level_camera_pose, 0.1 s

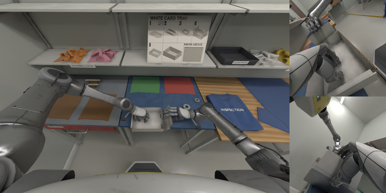R 159 617 323, -85 52 2, -52 -85 1, 80, tips 10 1 134, 25 97 135, 7 98 135, -11 98 132. L -25 693 337, 1 100 0, -100 1 0, 25, tips 16 -33 133, 25 -74 134, 6 -75 135, -11 -78 131. Base. Head 0 50. Camera 711, 0 77 64, 100 0 0
R540654331415552502448415501080t500500500i500500500m500500500r500500500 L494673334501600500400501500025t500500500i500500500m500500500r500500500 B500500500 E500500

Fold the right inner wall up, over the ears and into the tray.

R536652331413549502451413501074t501507500 L493676334500600500400500500036t498508502i500497501m500498501
